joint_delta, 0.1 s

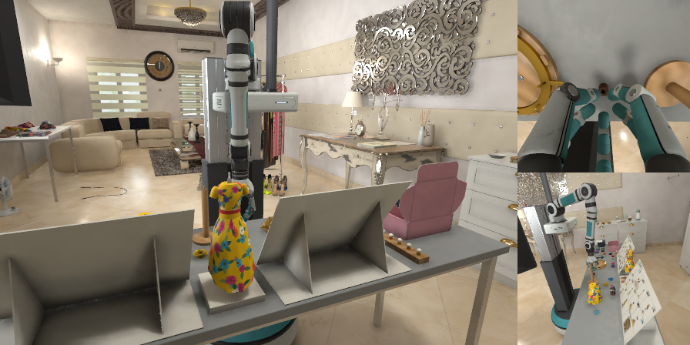R joints 22 68 126 0 -14 122, 322 -103 64, 0 0 -100, -81 -59 0, 28, tips 0 -22 146, 21 -7 147, 13 18 147, -13 18 147, -20 -6 147. Torso joints 878. Base. Camera 1306 -432 493, -90 37 -24, 38 93 1

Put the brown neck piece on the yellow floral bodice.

R502541468500490499501t500500500i500500500m500500500r500500500l499500500 B500500500
